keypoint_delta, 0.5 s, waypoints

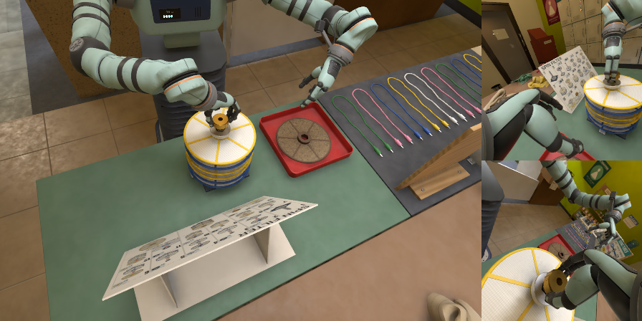R -6 545 467, 0 100 0, 86 0 51, 36, tips 13 15 104, 18 63 105, 3 63 105. L 213 516 546, -50 87 4, 7 0 100, 42, tips 13 -2 104, 13 -77 106, 6 -36 62. Base. Camera 772, 7 84 53, 100 -9 0

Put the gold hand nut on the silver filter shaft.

R500508500513499508488499493t501520495i499488497m501493498 L500500500500500505500500496m500499499 B500500500
